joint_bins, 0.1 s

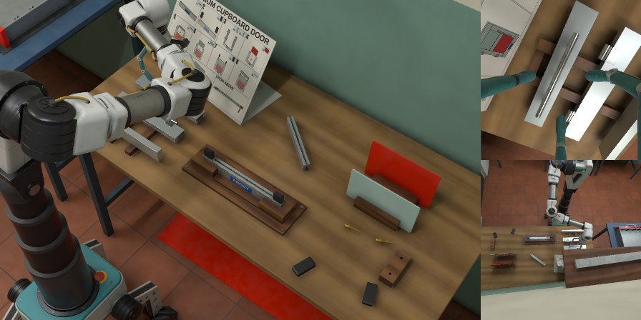R joints 67 11 -84 83 66 -88 -103, 588 58 123, 1 0 -100, -100 10 -1, 80, tips 0 -47 199, 40 23 199, -40 23 199. Torso joints 420. Base. Camera -391 -1022 1569, 48 38 -79, 62 -79 0

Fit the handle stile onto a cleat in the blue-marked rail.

128 128 128 127 128 128 127 118 128 128 128 128 128 128 128 128 128 128 128 128 128
